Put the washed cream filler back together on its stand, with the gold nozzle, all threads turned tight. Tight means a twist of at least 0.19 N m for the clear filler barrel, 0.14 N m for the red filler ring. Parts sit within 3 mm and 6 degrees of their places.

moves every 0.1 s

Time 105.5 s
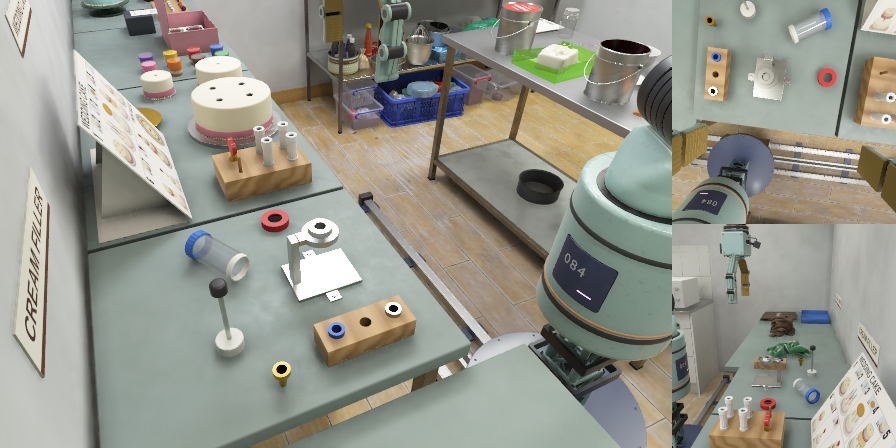C539 R507568436500600500460500591176e610425432

R500500500500500500460
R499500497500500500460
R498500492500500500460
R495502484
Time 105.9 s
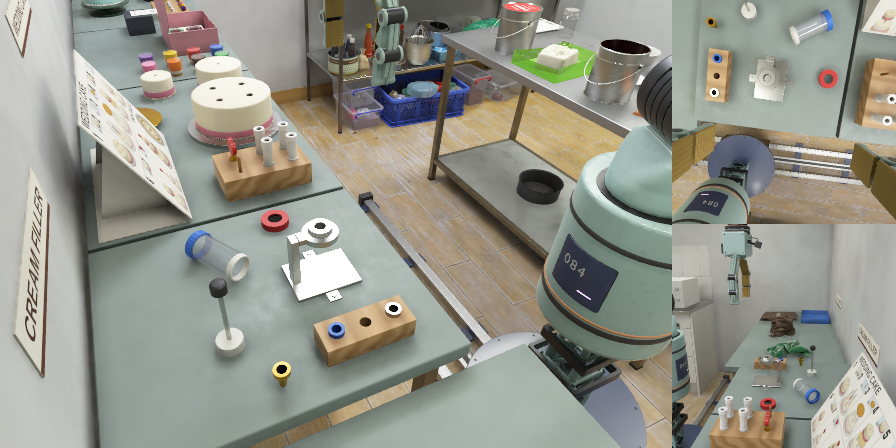C539 R507568434500600500460500592156e610425432

R492505476500500500460
R489511469500500500460
R487517463499500500460
R486524461499500500460
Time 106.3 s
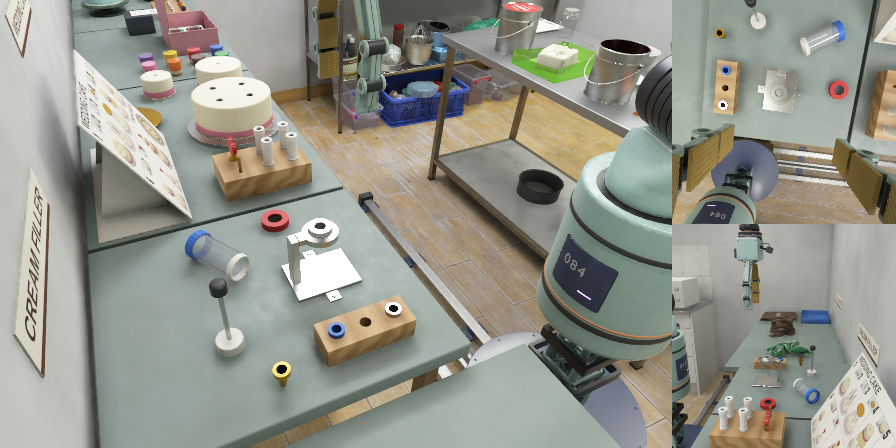C539 R502573421501600501460499592119e603427428

R487532462499500500460
R487537463499500501460
R488538464498500501460
R488538464498500501460
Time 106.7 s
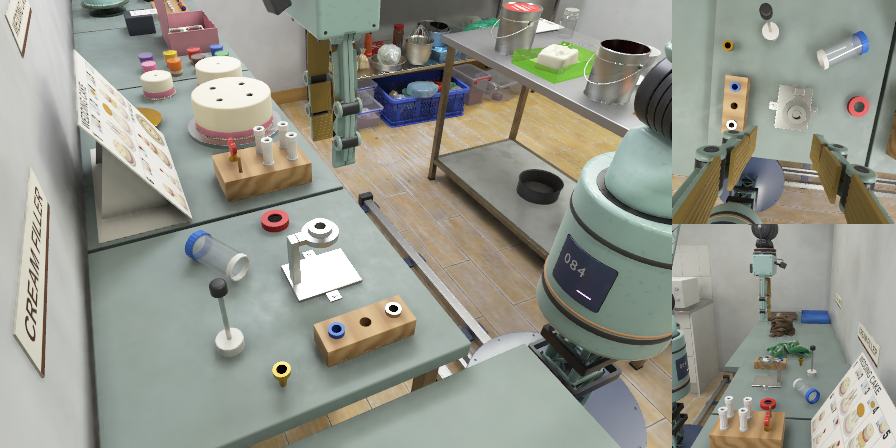C539 R497588405501600501460499592064e590431421

R487539463
R487539463
R487539464
R488539464
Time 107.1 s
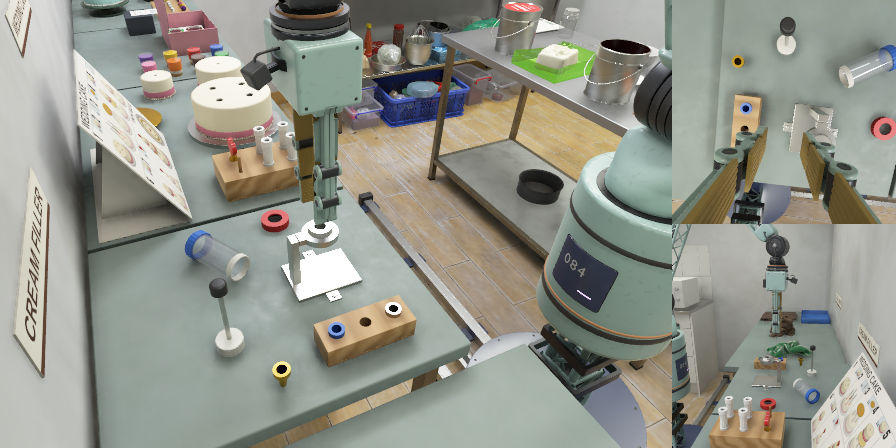C539 R491605390501600502460499592046e576438412

R487539463
R487538463
R487539463
R487539464
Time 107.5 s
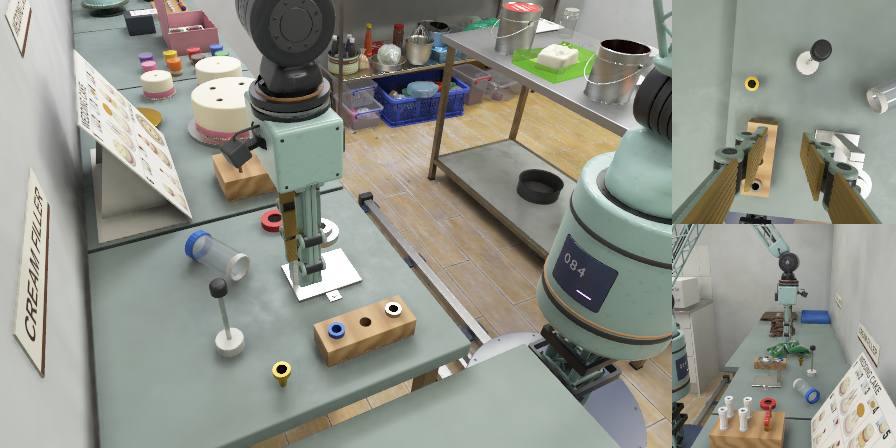C539 R486621374502600502460499592046e562448402

R488539464
R488538464
R488537465
R489534470
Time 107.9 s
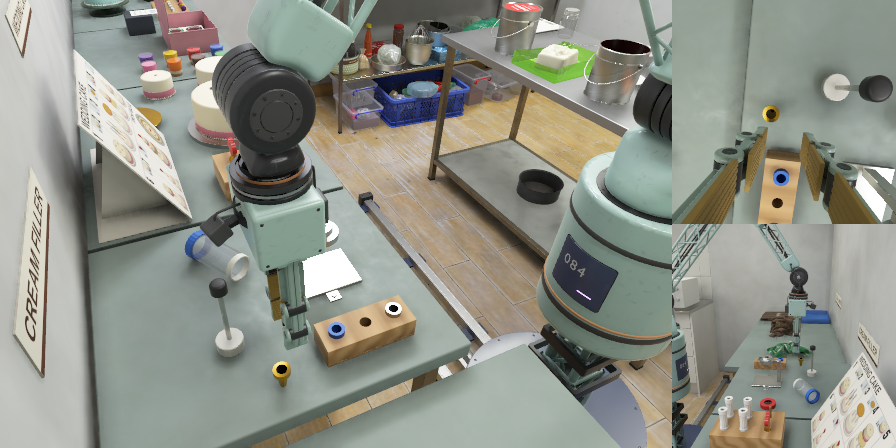C539 R481636360502600502460499592046e550459390

R491529476
R494520484
R496512491
R498506497
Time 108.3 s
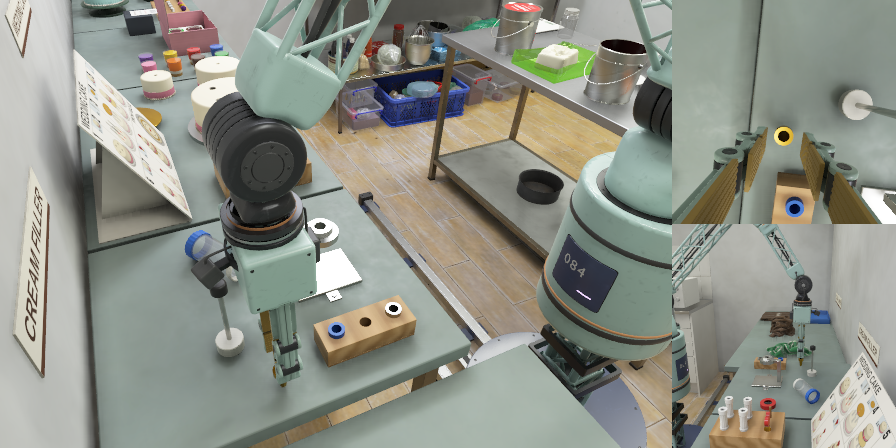C539 R479644354501600501460500592046e545466384

hold
hold
hold
R499505500
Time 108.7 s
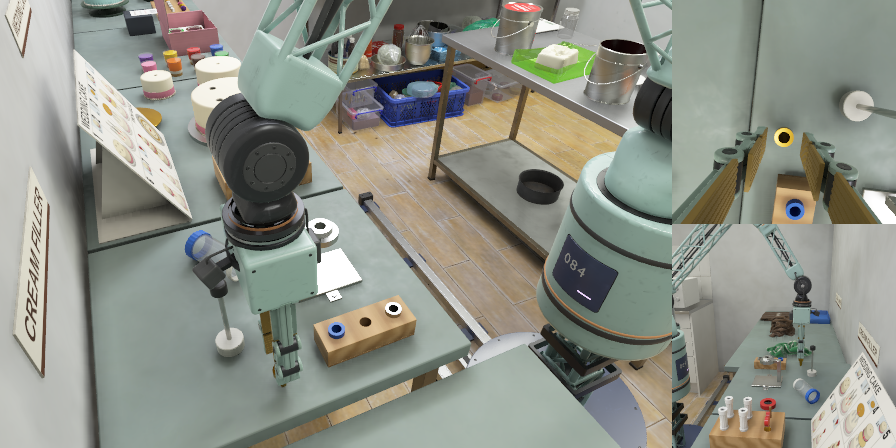C539 R479645354500600500460500592046e545466384

R499511500500499501500
R499513500
R500511500
R500506500
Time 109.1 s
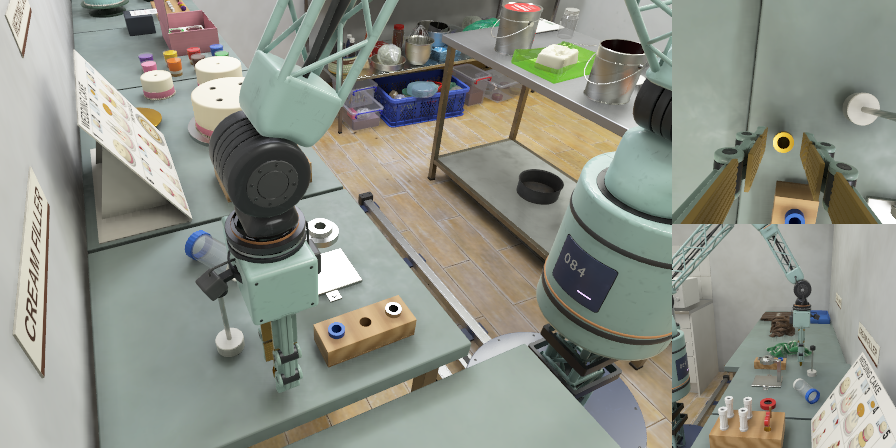C539 R479649354500600500459500591046e542469383

hold
hold
R500500500499500500470
hold
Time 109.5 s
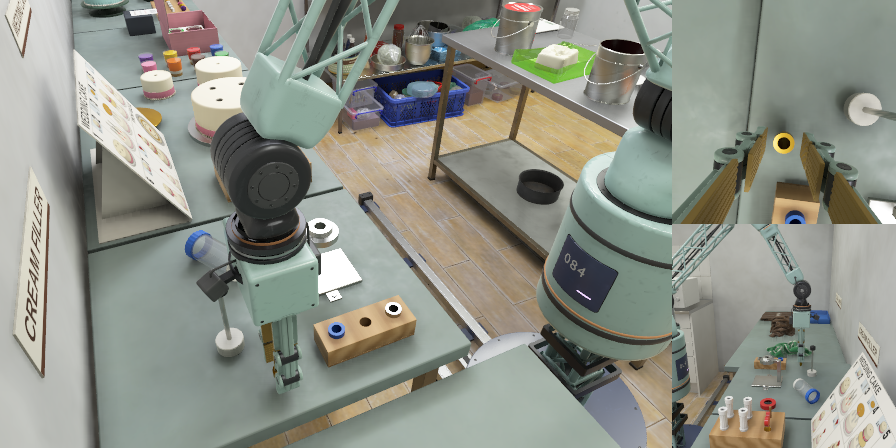C539 R479650354500600499459500591046e542469383

hold
hold
hold
hold
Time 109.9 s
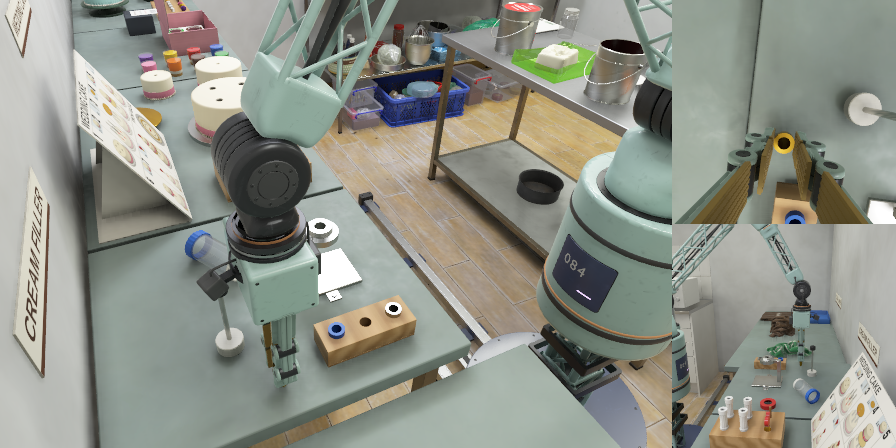C539 R479650354500600499459500591025e542469383

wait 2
R500496500
R500491501500501500500
R501483506500503500500
R503478512500504500500
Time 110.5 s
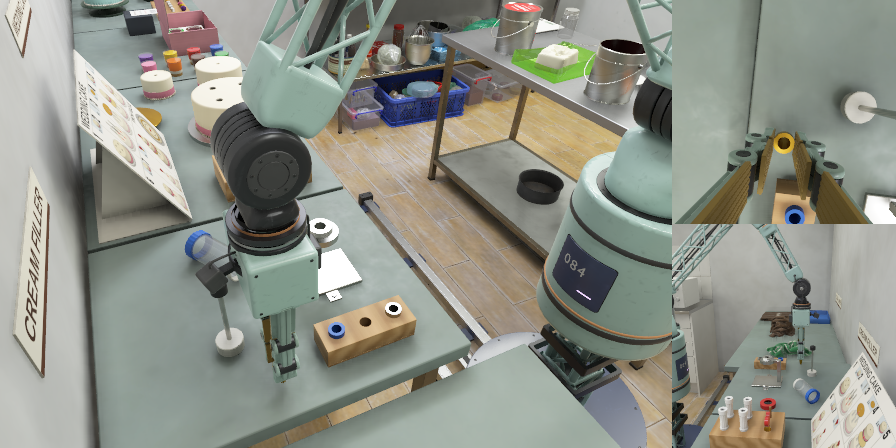C539 R479646354499600499461500592025e544467384

R505472521500506499500
R506469528501507499500
R508467535501508499500
R509468539501509499500
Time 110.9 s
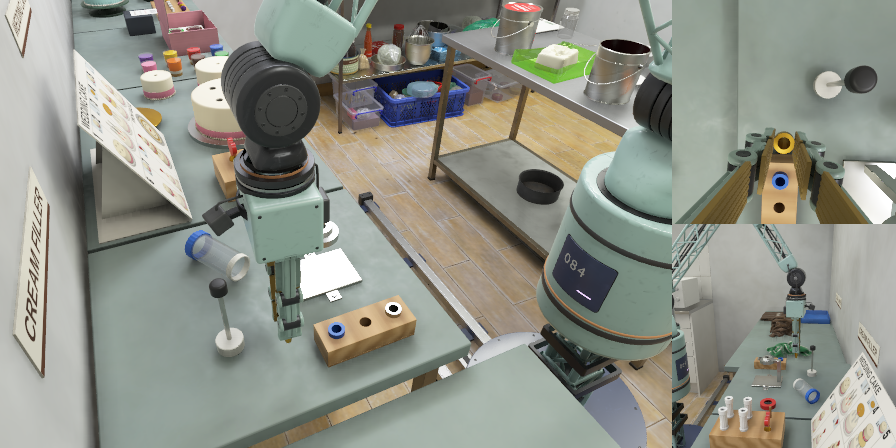C539 R482634366499600499470501595025e552457394

R509468541501509499500
R509468542501509499500
R509468542502509499500
R510469542502510498500
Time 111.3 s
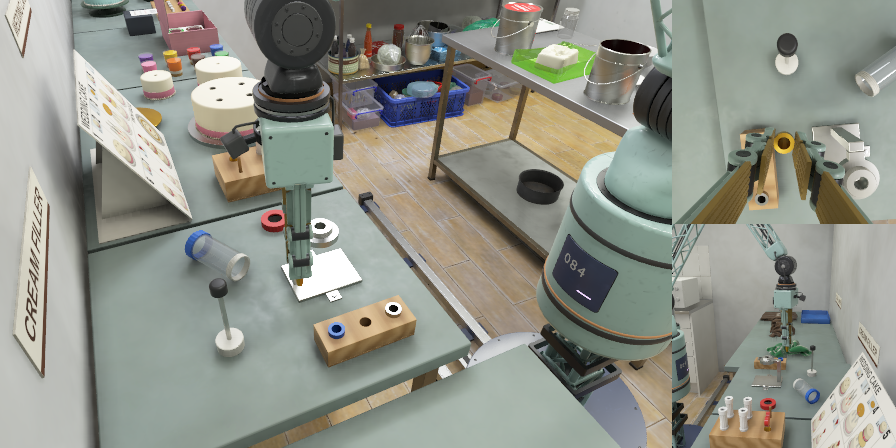C539 R485620383499600498483501599025e562447406

R509472541502510498500
R509477542502509499500
R509487542501509499500
R509497540501508499500
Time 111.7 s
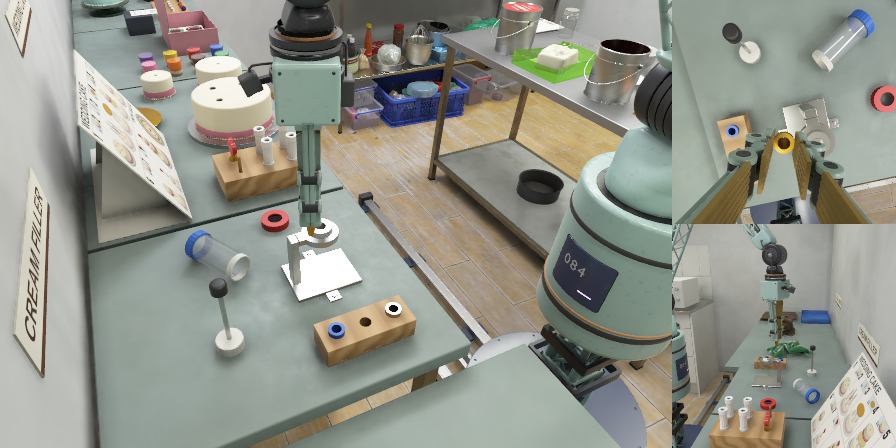C539 R490611400499600499497501600025e570441416

R507506534502507499500
R506511527502506499500
R503512518
R502509510501502499500
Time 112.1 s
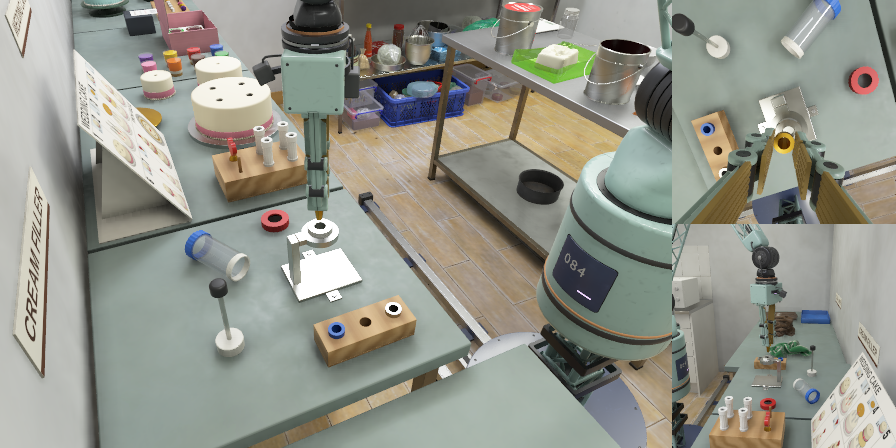C539 R492614412500600499505501600025e569441422

hold
hold
R500500500
hold
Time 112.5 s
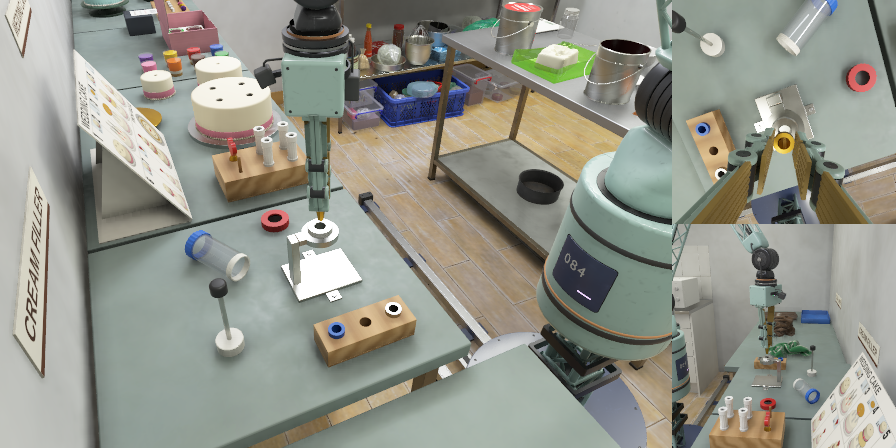C539 R492615413501600500506500600025e569441422

R500501501
R500507501500500501500
R499515501
R499523500501500501500
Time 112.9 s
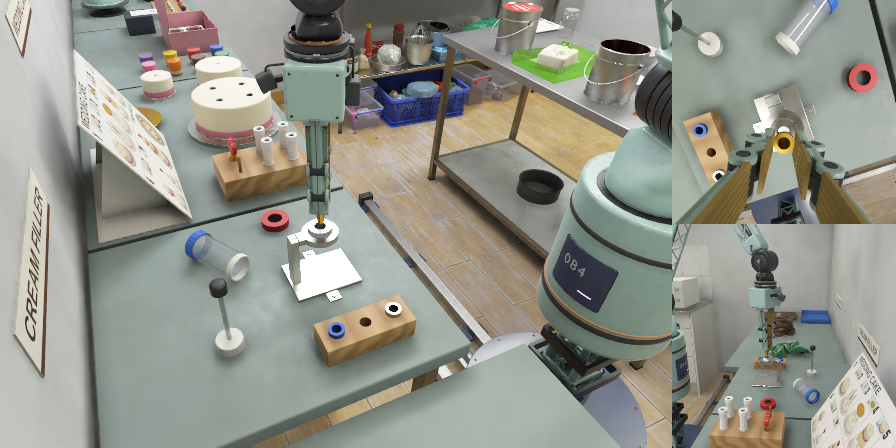C539 R492618413500600500506500600025e567442422

R500526500501500501500
R500521500
R500512501
R500504500
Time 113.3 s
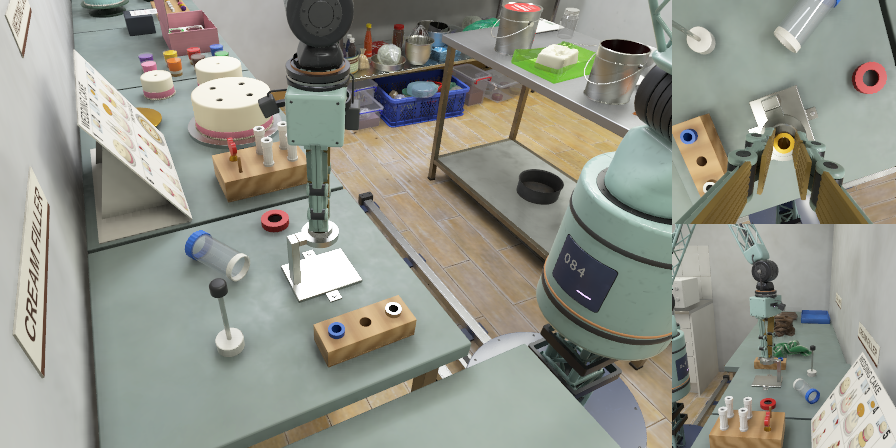C539 R492626413499600500506500600025e561446421

R500501500500500500521
R500501500
hold
hold
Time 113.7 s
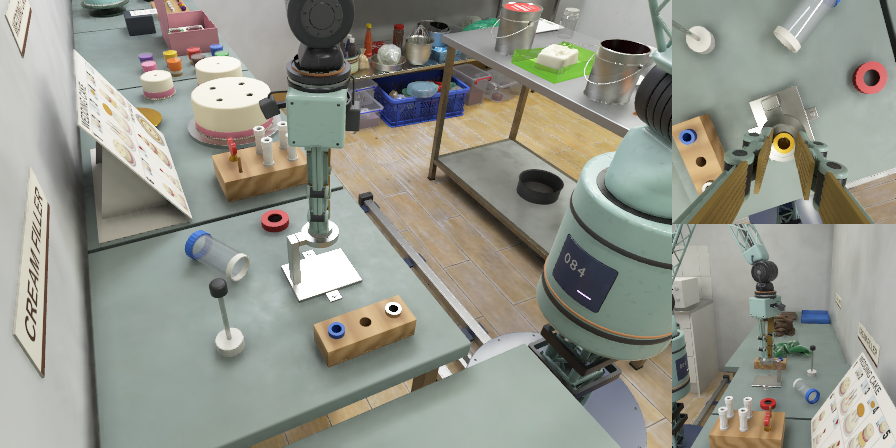C539 R492627413499600500506500600037e561446421

hold
hold
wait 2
R496497500500501501528
R491495500501503503500
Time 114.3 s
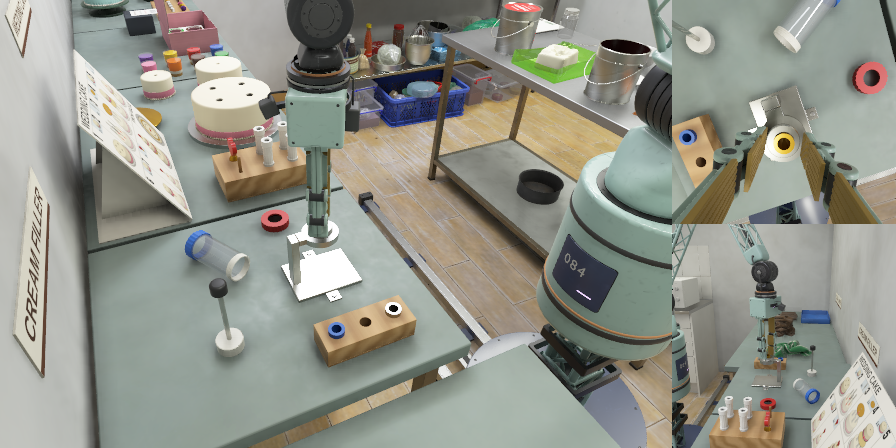C539 R492627413499600500506500600046e561446421

R484491500502506505500
R478489500502508507500
R470491500503510510500
R465495501504512512500
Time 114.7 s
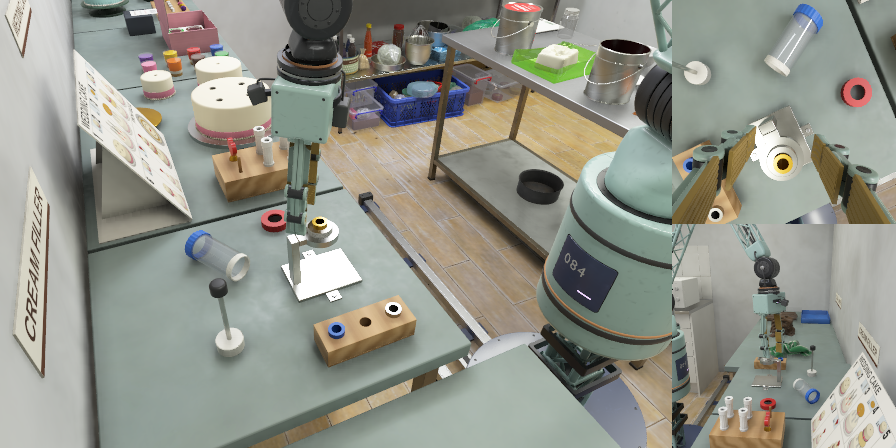C539 R483623413489599504517498598074e563445420

R465502500505512512500
R467507501504511511500
R469511500504510511500
R472513500503509510500
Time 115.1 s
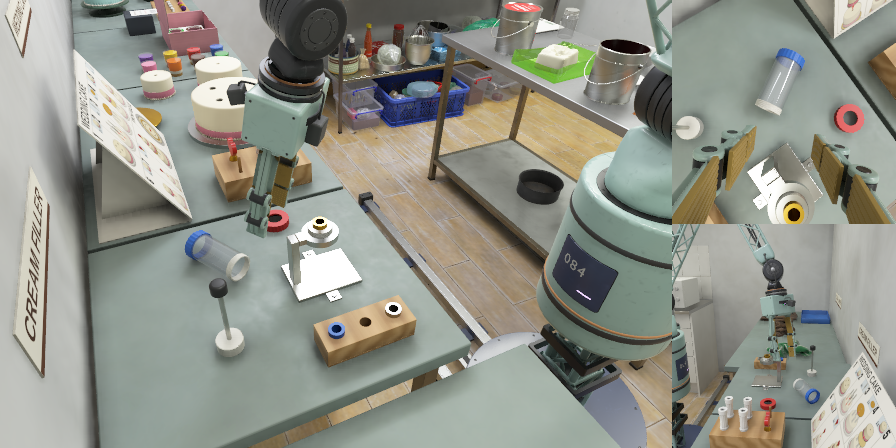C539 R469625414477597512534496594074e558448415

R474513499503509510500
R474514500503509510500
R476515500504508509500
R477515500504508509500
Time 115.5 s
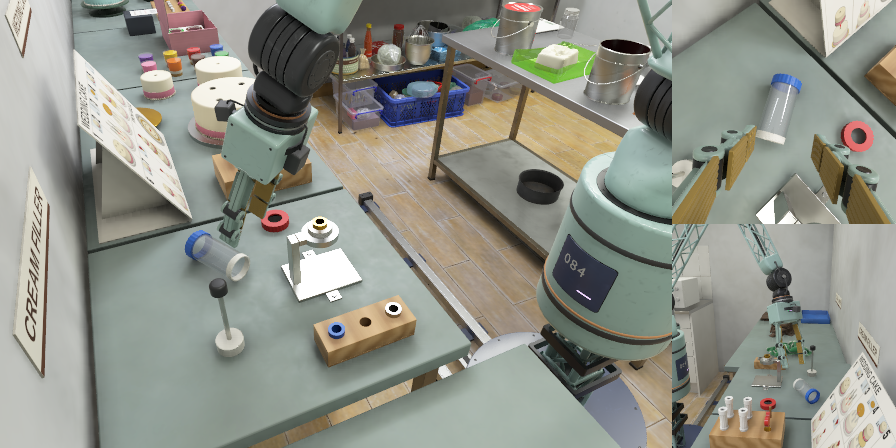C539 R458631414468593520546497589074e550455411

R479515501503508509500
R482517500503508509500
R487516500503506508500
R492512499502504505500
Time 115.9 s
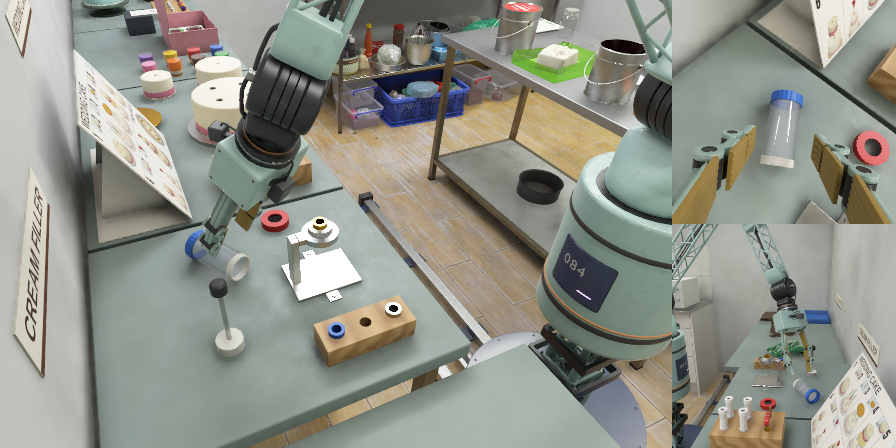C539 R451638414461588527556499583074e542462405

R497507500501502503500
hold
hold
hold
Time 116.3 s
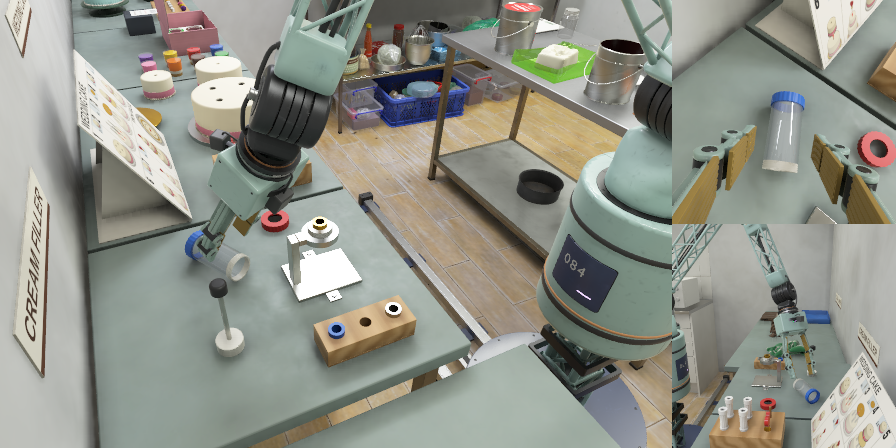C539 R450640414459587529557500582074e541463404

hold
R500506501
R501512501
R500521501
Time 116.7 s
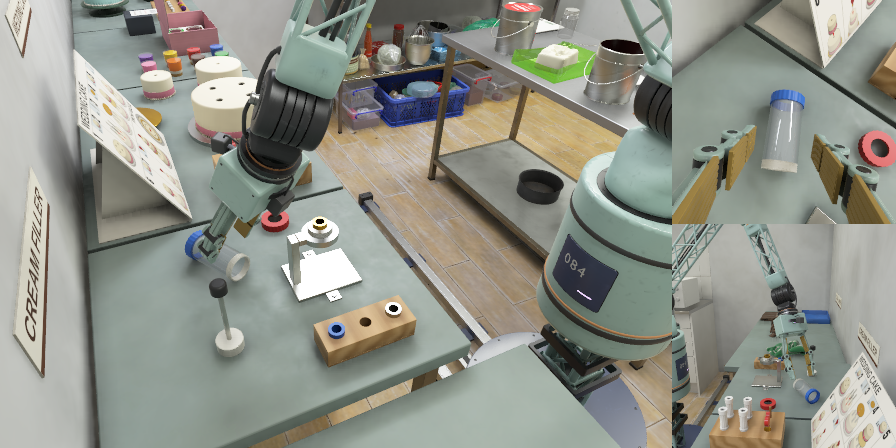C539 R450642414459587528557500582074e539465404

R500526500
R500528500
R500526500
R500517500
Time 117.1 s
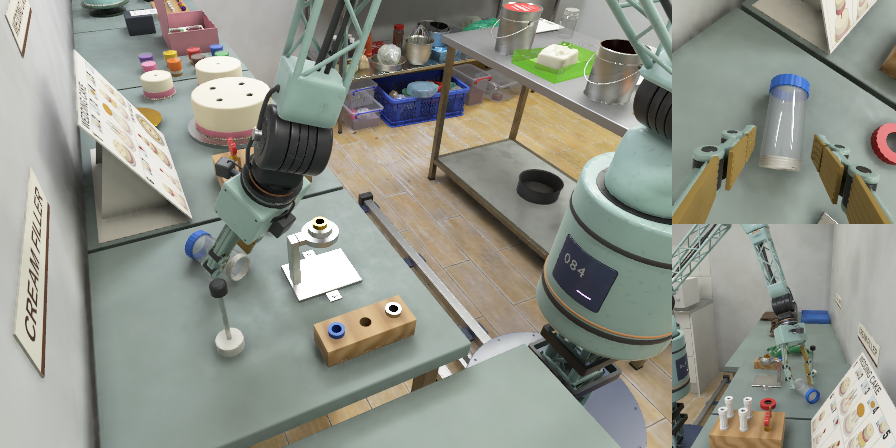C539 R450653414459587529557500582074e532472402

R500511500
hold
hold
hold
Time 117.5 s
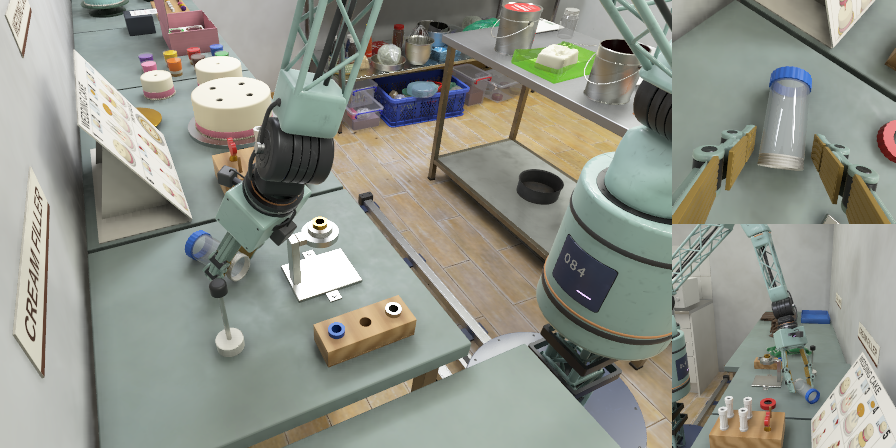C539 R450656414459587529557500582074e531474401

R500500500500500500469
hold
hold
hold
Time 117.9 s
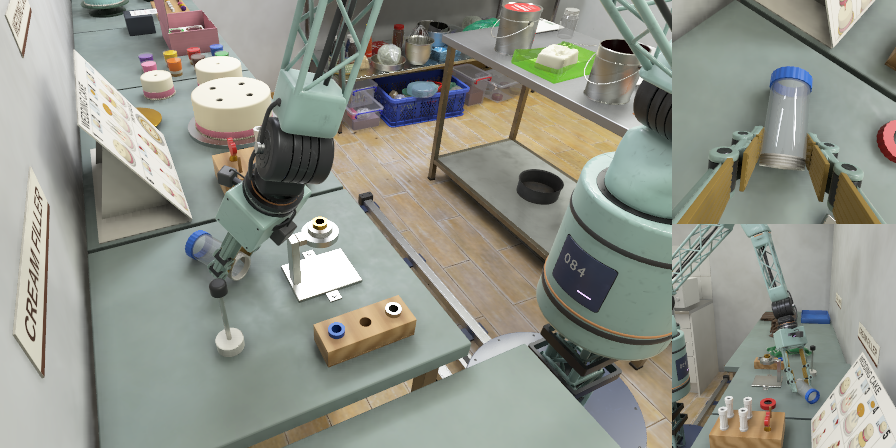C539 R450656414459587529557500582052e531474401

hold
hold
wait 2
R500497500500499500500
R500493500501498499500
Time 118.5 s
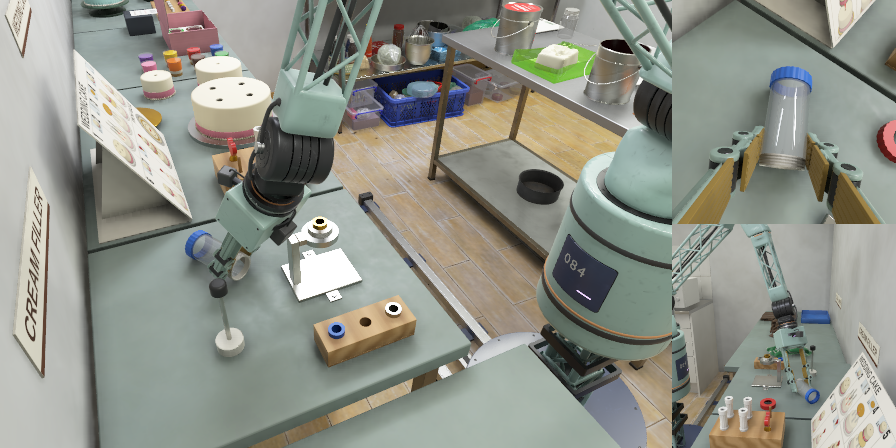C539 R450655414459587529557500582052e531474402

R501487500503496497500
R501484500504494494500
R503482500506492492500
R505483500507490491500
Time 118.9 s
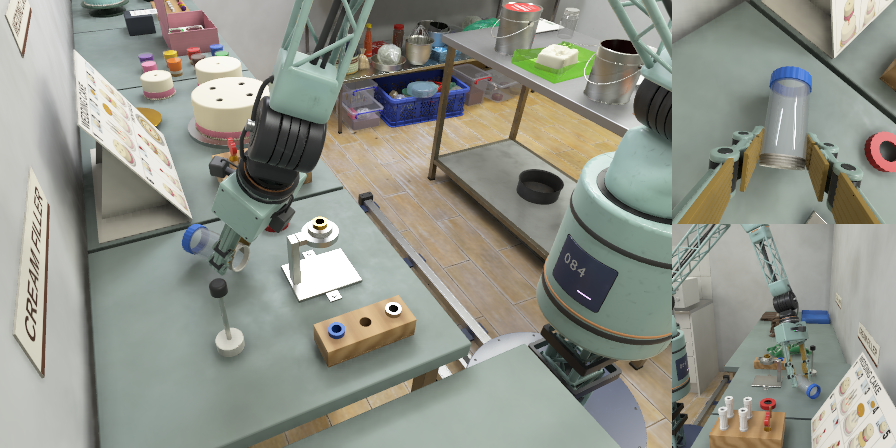C539 R451649414463588530549491587052e534470402

R506483499508488490500
R508482499509487489500
R510483499509487489500
R510483499509487489500
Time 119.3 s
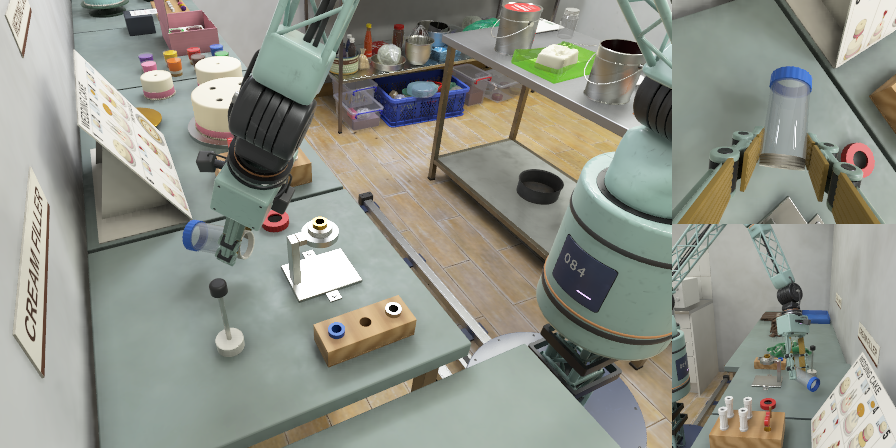C539 R454642414470589534530475592052e539466401

R510483500509488489500
R510483500509488489500
R509483500509487489500
R510483499509487488500
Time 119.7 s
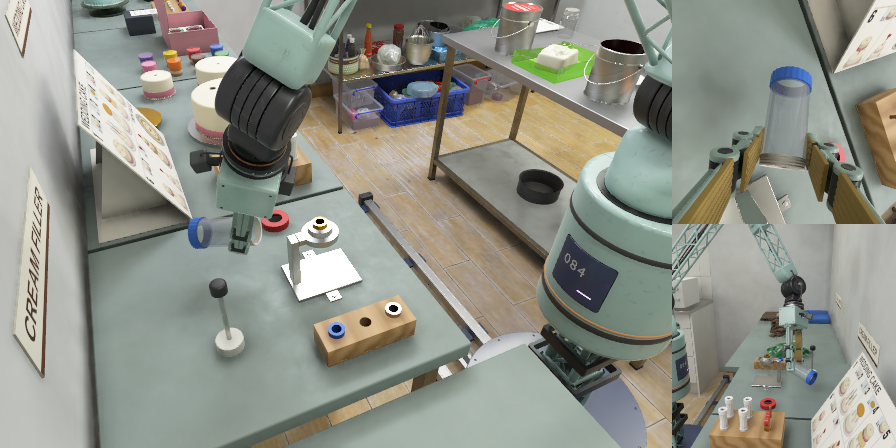C539 R458635413477589540508461592052e543463399

R510483499509487488500
R509483500509487489500
R509483500509488489500
R509483499510488489500
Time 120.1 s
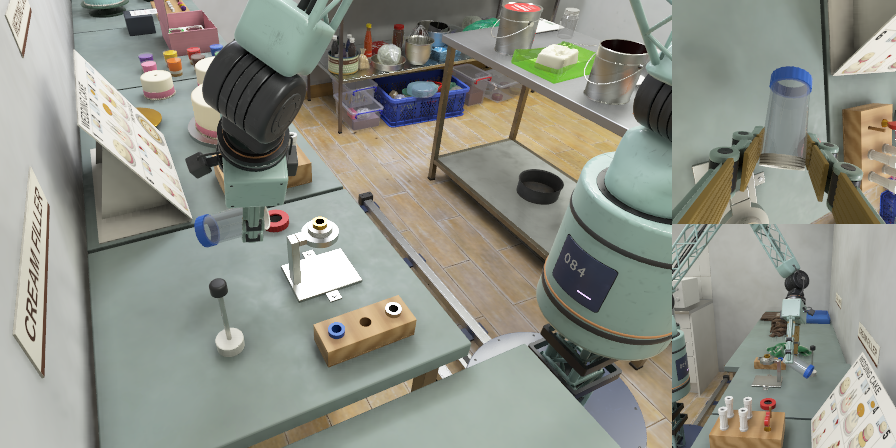C539 R462628413484587547483451585052e545461397

R510483499510487489500
R510483500510487489500
R510483500509488489500
R509483499509488489500
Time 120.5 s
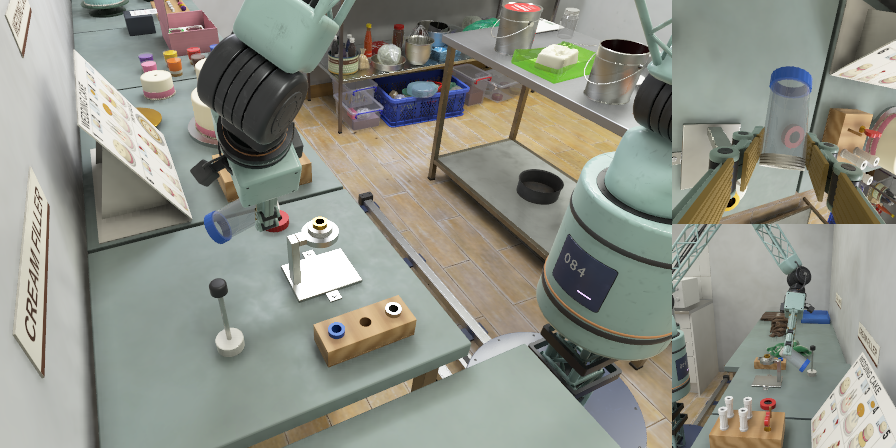C539 R467621413487583555459445573052e548460393

R509483500509488488500
R509483500510487489500
R510483499510487489500
R510483499510487489500
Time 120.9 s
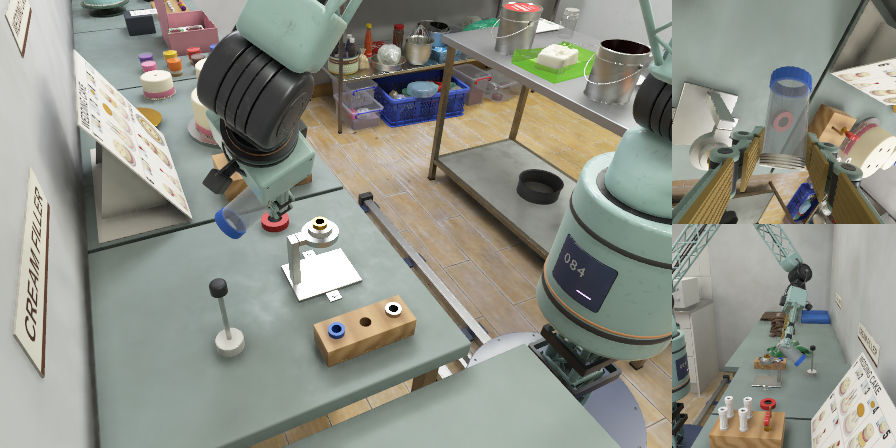C539 R471613413489577563438445556052e551459390

R509483500509488489500
R509483500509488489500
R510482499509488489500
R510483499510488489500
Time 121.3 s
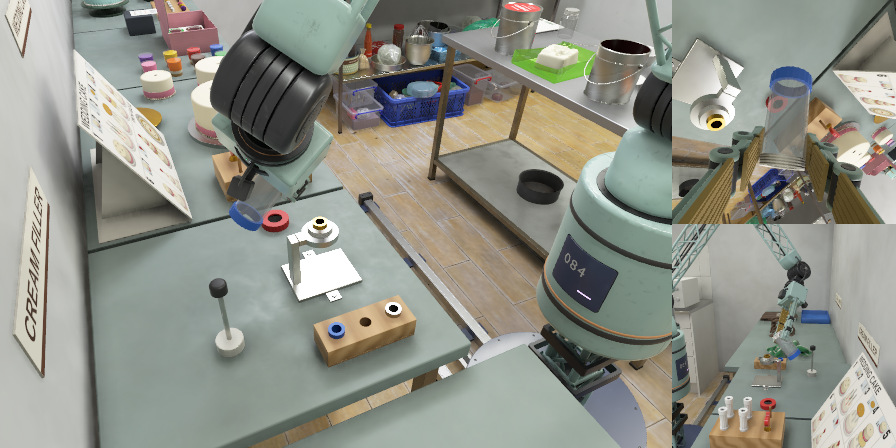C539 R475606413488571570421451536052e555457387

R509483499510488489500
R509483500509487488500
R510484500509487488500
R511487499509488489500
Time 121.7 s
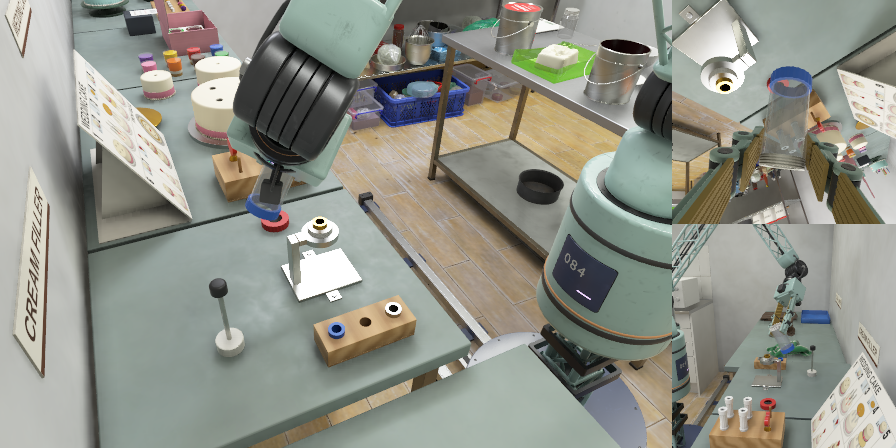C539 R479599412485564575408462514052e559455384

R512492499509488490500
R513497499509488489500
R515503499509487489500
R516507498509487489500
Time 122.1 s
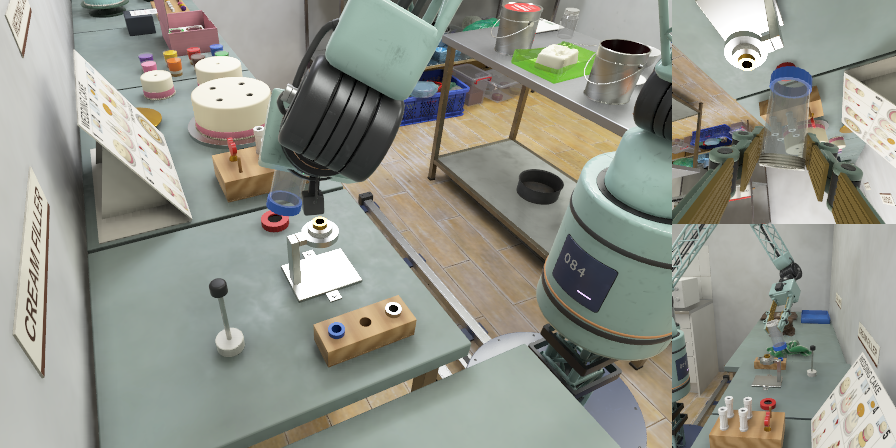C539 R484597412480557580403476492052e562455380

R516509499509488489500
R516510499509489489500
R514510499507490490500
R512509499506491492500
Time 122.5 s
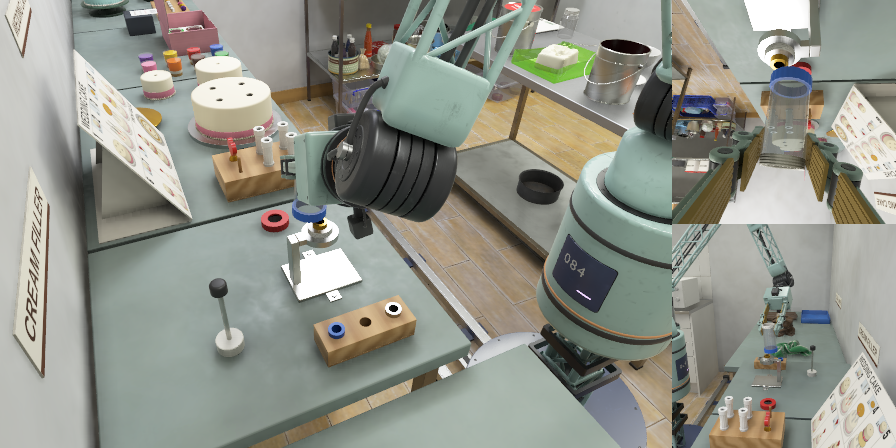C539 R490601411473550583404493473052e562457374

R508507499503495494500
R504505499502497496500
R502502499
hold
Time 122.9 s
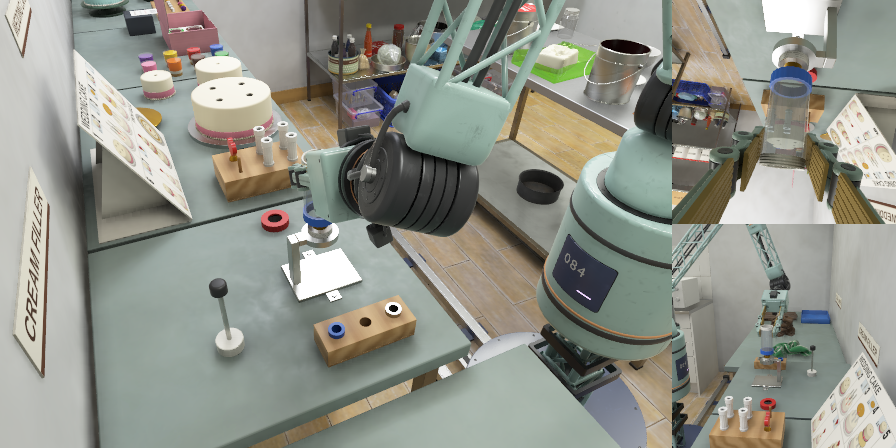C539 R493604411471548583406500467052e562458372

hold
R500504501
R500508501
R500512500
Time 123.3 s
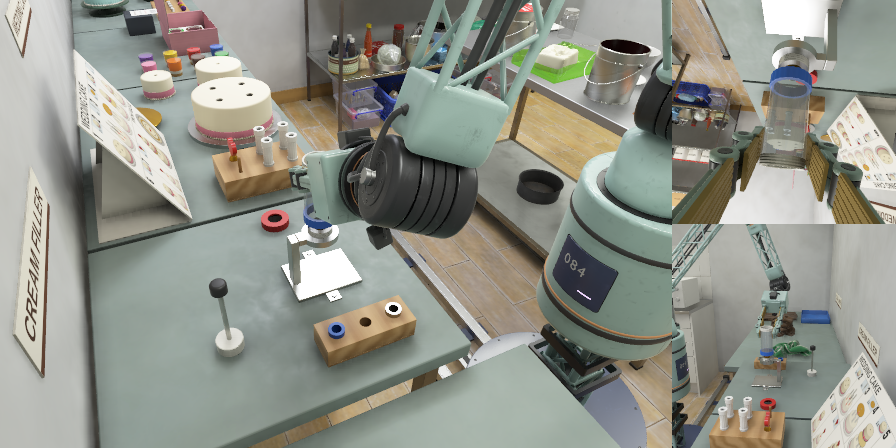C539 R493605411471548583405500467052e561459372

R501512500
R500510500499500500500
R500507500
hold
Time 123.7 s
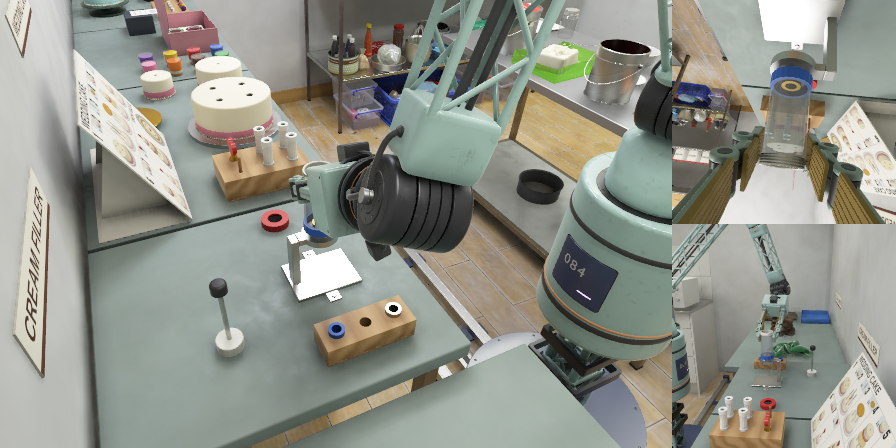C539 R493609411472548583405500468052e558462370

hold
R500500500500500500500
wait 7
R500500500500500500516
hold
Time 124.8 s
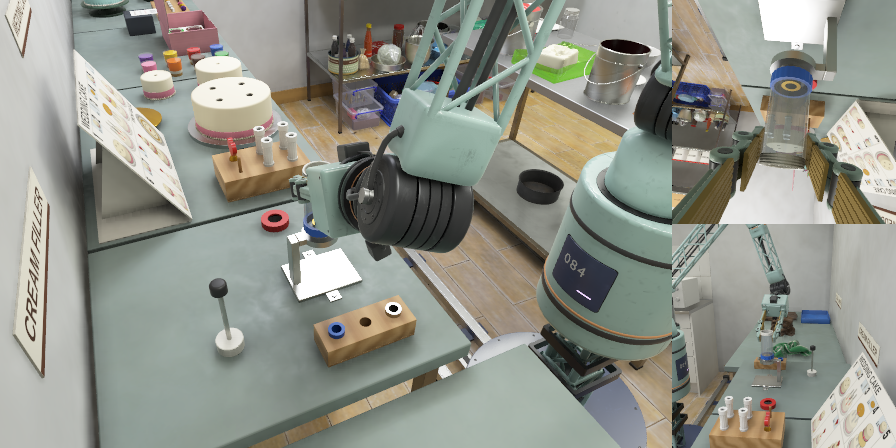C539 R493609411471548583405500467054e559462370

hold
hold
R500500500499500500500
R500501501496500499500
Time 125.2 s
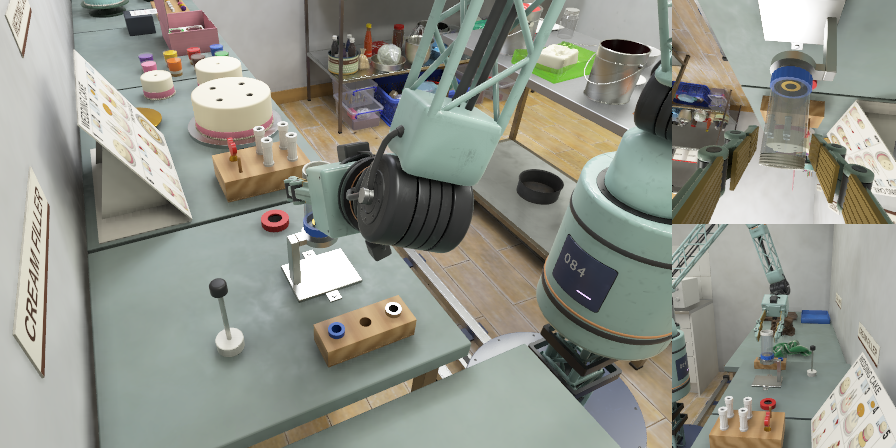C539 R493609411471549583405500467068e559461370

R500500501491500497500
R500499502487500496500
R501498502483500495500
R500498501482500494500
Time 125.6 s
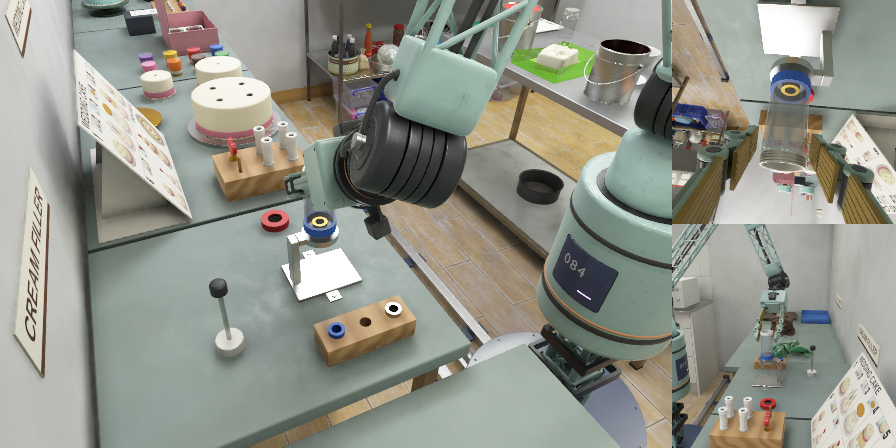C539 R493609412474562574405499468068e564453380

R500497501481500493500
R499497501481500493500
R499497502481500494500
R499497501482500494500
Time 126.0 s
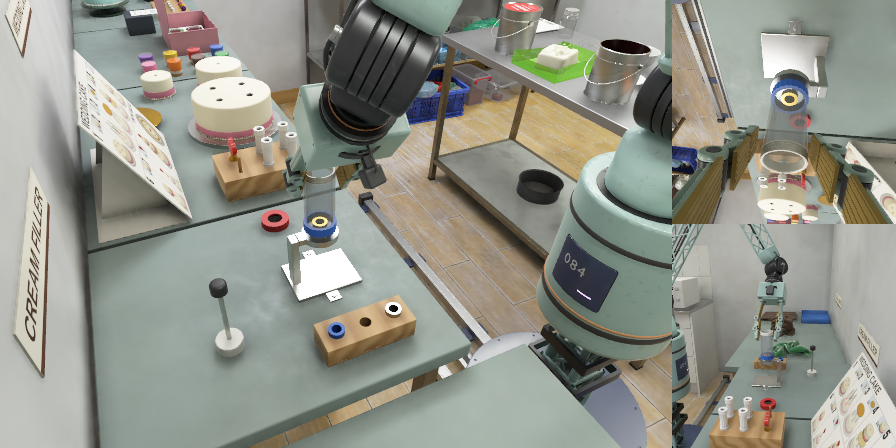C539 R493608412481581556405500468068e572444395

R500497501482500494500
R500497501482500494500
R500497501481500494500
R499498501481500494500
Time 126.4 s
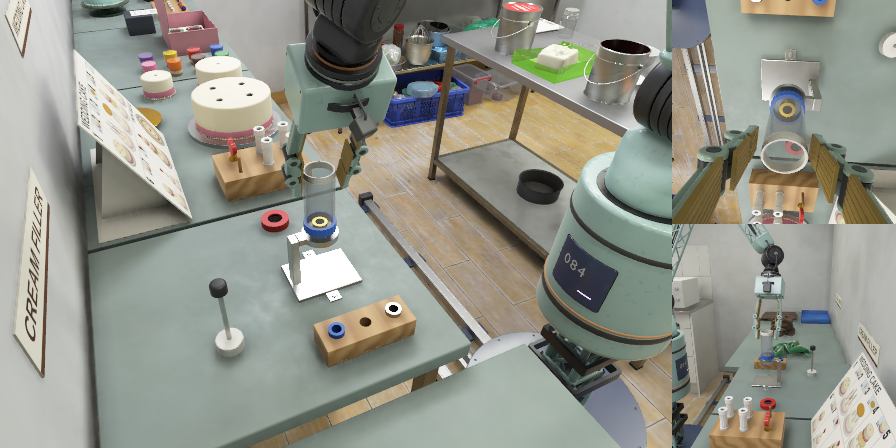C539 R493607412488593534405500468068e576439408

R499497502482500494500
R500497502482500493500
R500498501482500494500
R500498501485500495500
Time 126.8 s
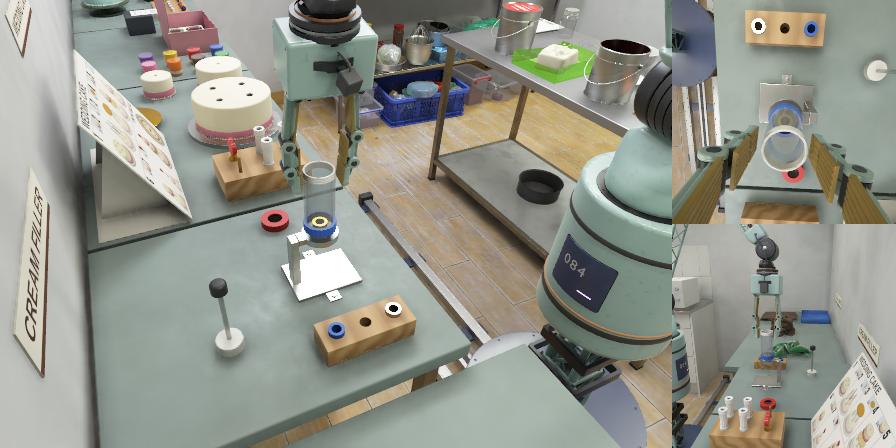C539 R492606413496599510405500468068e577437419

R500499500489500496500
hold
R500500500498500499500
hold
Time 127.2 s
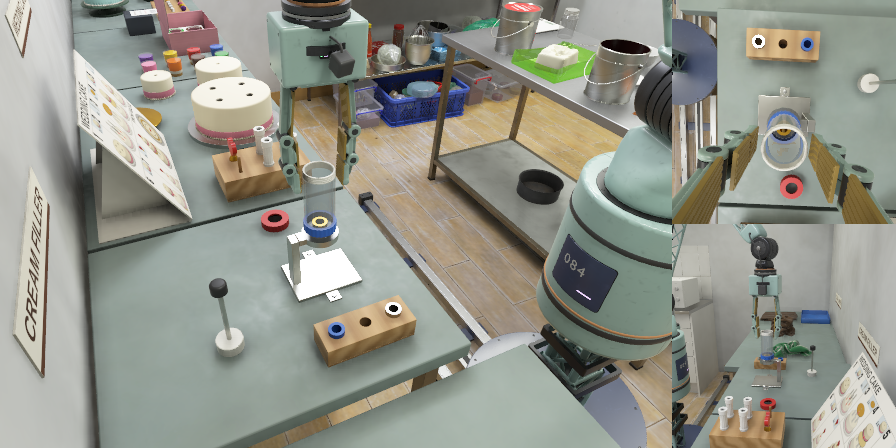C539 R492605413500600500405500468068e576437423

R500500500500500500475
hold
hold
hold
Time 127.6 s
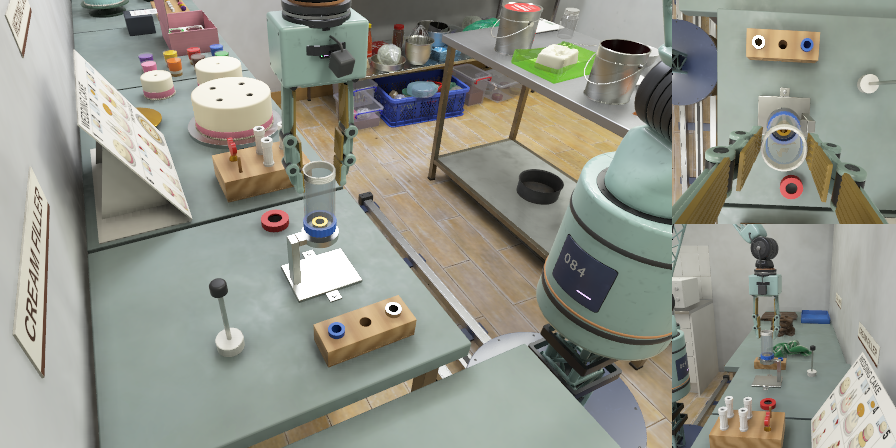C539 R492605413500600500405500468052e576437423

hold
hold
R501500500500504500500
R501500500500519500500
